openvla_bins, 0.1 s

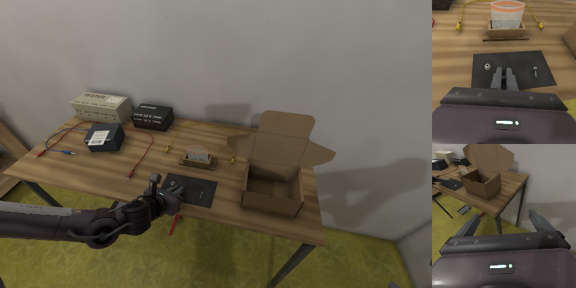R 413 273 397, -30 -33 89, 94 -27 21, 110. L -133 161 685, 32 -11 94, 92 28 -28, 9. Base. Head 13 44. Camera 616, 0 -72 -70

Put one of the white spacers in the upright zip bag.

128 128 128 128 128 128 255 128 125 126 124 127 128 1 128 128 128 128 128
